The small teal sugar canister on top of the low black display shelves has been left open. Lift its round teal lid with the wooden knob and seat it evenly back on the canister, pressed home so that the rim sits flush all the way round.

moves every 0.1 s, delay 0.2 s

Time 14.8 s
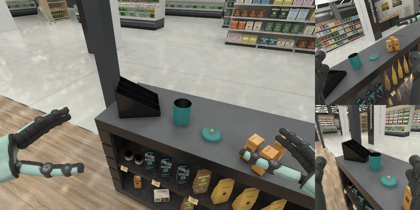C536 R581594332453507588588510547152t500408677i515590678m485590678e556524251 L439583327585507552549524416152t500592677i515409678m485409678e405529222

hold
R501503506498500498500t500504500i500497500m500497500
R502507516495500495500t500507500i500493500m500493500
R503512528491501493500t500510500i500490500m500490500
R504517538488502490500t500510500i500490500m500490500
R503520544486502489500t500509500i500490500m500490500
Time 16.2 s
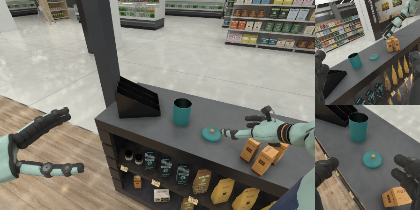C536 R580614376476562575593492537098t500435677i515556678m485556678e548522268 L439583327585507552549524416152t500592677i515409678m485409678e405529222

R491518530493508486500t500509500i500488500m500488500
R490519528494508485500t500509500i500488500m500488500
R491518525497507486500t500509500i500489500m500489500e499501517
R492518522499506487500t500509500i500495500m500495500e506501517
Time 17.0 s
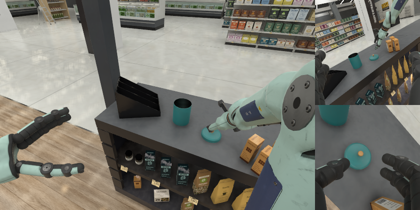C536 R574631398513573567590462523055t500458677i515536678m485536678e551523284 L439583327585507552549524416152t500592677i515409678m485409678e405529222

R501516511502500500500t500503500i500499500m500499500e564514512
R501514510503499501500t500505500
R501514511503498502500e554521511
R500515511504498502500e549523512
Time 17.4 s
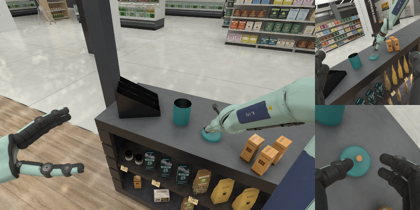C536 R574638403515570570589460521048t500462676i515533678m485533678e575529290 L439583327585507552549524416152t500592677i515409678m485409678e405529222

R501518509506497504500e551527511
R502518507509496505500e553531508
R502515504509496505500e547530504
R501510501509497505500e537526500
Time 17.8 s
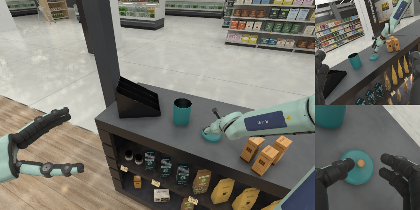C536 R575645407508564576590463522048t500464676i515534678m485534678e597540295 L439583327585507552549524416152t500592677i515409678m485409678e405529222

R500505500
hold
hold
R500503505t500501500i500499500m500499500
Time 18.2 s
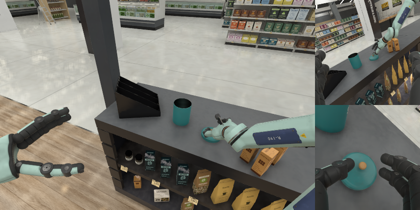C536 R575647408503559581591465521048t500464676i515534678m485534678e606547295 L439583327585507552549524416152t500592677i515409678m485409678e405529222

R500507511501500501500t500505500i500495500m500495500
R499512515t500508500
R499515514t500505500i500495500m500495500
R499516508t500505500i500495500m500495500
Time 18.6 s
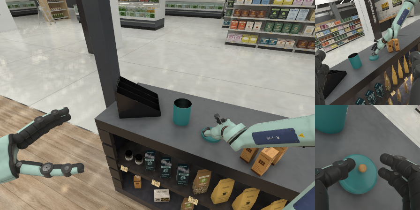C536 R575650412503558581592466521040t500468676i515531678m485531678e610552299 L439583327585507552549524416152t500592677i515409678m485409678e405529222

R500516503t500504500i500495500m500495500
R500512500t500504499i500497499m500497499
R500507500t500501500i500499500m500499500
R500503500t500502500i500498500m500498500
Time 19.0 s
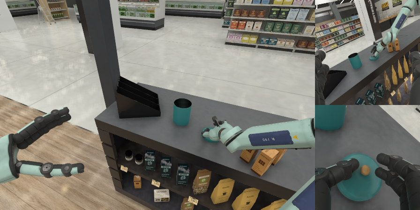C536 R574657414503558582592466521029t500474676i515525678m485525678e615559304 L439583327585507552549524416152t500592677i515409678m485409678e405529222

Rt500505499i500496499m500496499
R501502500t500507498i500494498m500494498
Rt500497501i500501500m500501500
Rt500497502i500501501m500501501
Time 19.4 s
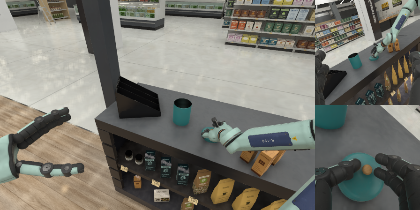C536 R574658414503558582592466521020t500479675i515522677m485522677e616560305 L439583327585507552549524416152t500592677i515409678m485409678e405529222

Rt500500502i500499502m500499502
Ri500497501m500497501
Rt500503501i500496500m500496500
Rt500504501i500495500m500495500
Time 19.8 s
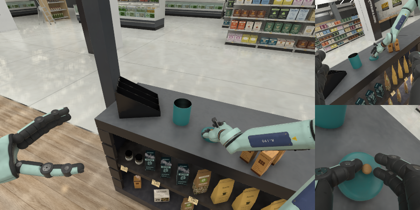C536 R574657414503558582592466521018t500480676i515521678m485521678e615560305 L439583327585507552549524416152t500592677i515409678m485409678e405529222

Rt500499500i500495500m500495500
Ri500495500m500499500
Ri500495500
Ri500495500m500501499
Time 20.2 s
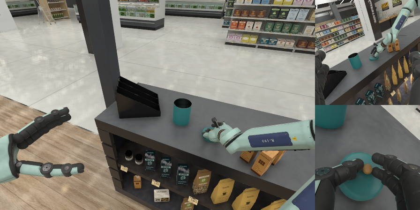C536 R574657414503558582592466521014t500481676i515516678m485518679e615560305 L439583327585507552549524416152t500592677i515409678m485409678e405529222

Ri500495500
Ri500495500
Rt500501500i500498499m500498500
Rt500508497i500495497m500492498
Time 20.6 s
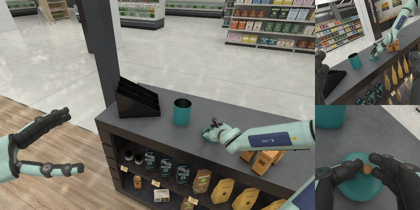C536 R574658414503558582592466521011t500481676i515510678m485519678e615560305 L439583327585507552549524416152t500592677i515409678m485409678e405529222

Rt500514495i500491495m500488496
hold
Rt500506498i500498500m500492498
Rt500503499i500503502m500492498
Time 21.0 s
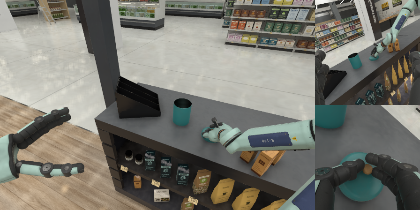C536 R574658414503558582592466521003t500485675i515502674m485519678e615560305 L439583327585507552549524416152t500592677i515409678m485409678e405529222

hold
Rt500504499i500501501m500491497
R500499500
R500494500
R500486500e492488493
R499475501500501500500e483478489
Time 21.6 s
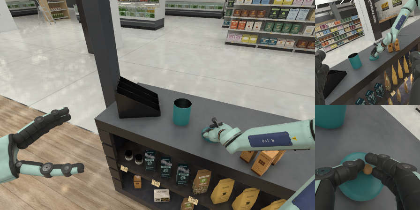C536 R574657414503558581592466521005t500483676i515504676m485518678e615559304 L439583327585507552549524416152t500592677i515409678m485409678e405529222

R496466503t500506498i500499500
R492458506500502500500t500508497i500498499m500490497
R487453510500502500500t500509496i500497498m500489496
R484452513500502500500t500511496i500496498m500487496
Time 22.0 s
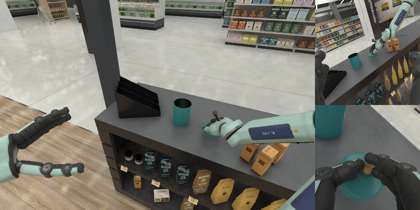C536 R573643415504558582592466519004t500484676i515503676m485518678e603546299 L439583327585507552549524416152t500592677i515409678m485409678e405529222

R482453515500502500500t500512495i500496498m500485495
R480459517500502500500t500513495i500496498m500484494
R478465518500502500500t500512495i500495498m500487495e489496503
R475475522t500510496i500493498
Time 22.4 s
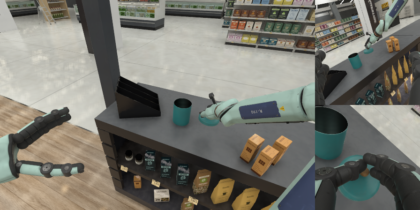C536 R566624421507558581593466517000t500491674i515501675m485507674e585534295 L439583327585507552549524416152t500592677i515409678m485409678e405529222

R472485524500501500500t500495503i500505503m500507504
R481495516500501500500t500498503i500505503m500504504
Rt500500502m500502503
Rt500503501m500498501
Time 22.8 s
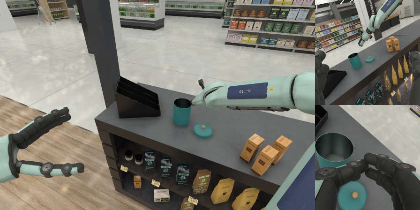C536 R555617430508558581593466515000t500489676i515504677m485509677e589539303 L439583327585507552549524416152t500592677i515409678m485409678e405529221

R500499499500500500500t500501499i500499500m500500499
R504500494t500495500i500504500m500505500
R510500486500499500500t500484501i500516501m500516501
R514504478t500479501i500526501m500520501
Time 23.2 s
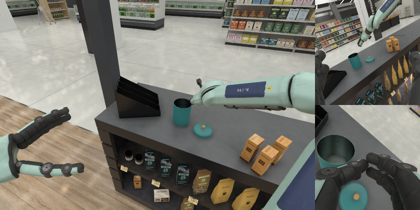C536 R556616429508558581593466515000t500489676i515506678m485509677e588538302 L439583327585507552549524416152t500592677i515409678m485409678e405529221

R516509476500498500500t500479500i500523500m500521500
R515517478m500514500
R511530484499498500500
R507540491t500498500i500503500
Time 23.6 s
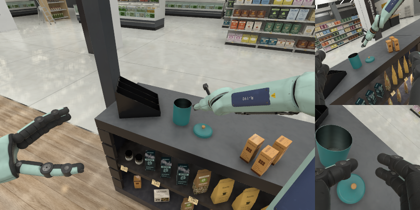C536 R562620420507558581592466517043t500466677i515532678m485532678e580531292 L439583327585507552549524416152t500592677i515409678m485409678e405529222

R504544496500498500500e545528523
R501542499500498500500
R500536499500498500500
R499529500
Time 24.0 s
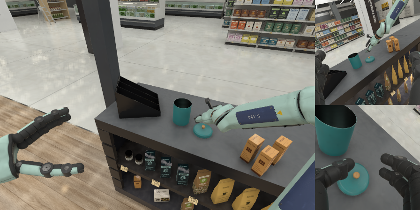C536 R564638417505558581592466519048t500464677i515534678m485534678e595541301 L439583327585507552549524416152t500592677i515409678m485409678e405529222

R500521499500499500500
R500513500
R500506500
hold
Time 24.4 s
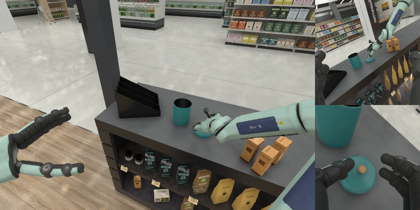C536 R564647417503558581592466521048t500464677i515534678m485534678e603549307 L439583327585507552549524416152t500592677i515409678m485409678e405529222

hold
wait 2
R501506507t500503500i500498500m500498500
R502512514t500506500i500495500m500494500
R502519512m500495500e516525517
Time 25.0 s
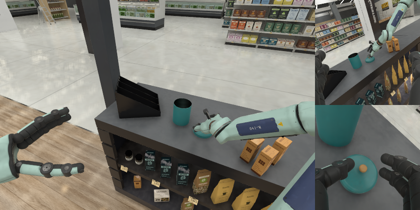C536 R564648417503558581592466521048t500464677i515534678m485534678e604551308 L439583327585507552549524416152t500592677i515409678m485409678e405529222

R501521506t500505500i500495500m500495500
R500516501t500505500i500495500m500495500
R499510500i500495500m500495500
Rt500504499i500497499m500497499
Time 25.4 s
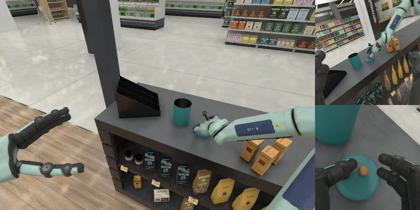C536 R564656422503558581592466521035t500471677i515529678m485529678e610560314 L439583327585507552549524416152t500592677i515409678m485409678e405529222

R501503500t500508497i500494498m500494498
Rt500500501i500499500m500499500
Rm500501501
Rt500497502m500502501
